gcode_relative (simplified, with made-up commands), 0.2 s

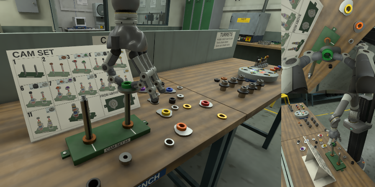R 560 234 175, -2 0 -100, -93 -38 2, 29, tips 0 -29 157, 30 102 174, 0 23 159, -30 100 175. Camera 206 516 362, 65 -63 -43, -68 -73 3

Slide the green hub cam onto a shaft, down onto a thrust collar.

G91 G1 X-0.1 Y0.2 Z-7.4 A0.0 B0.0 C0.0 S14.1
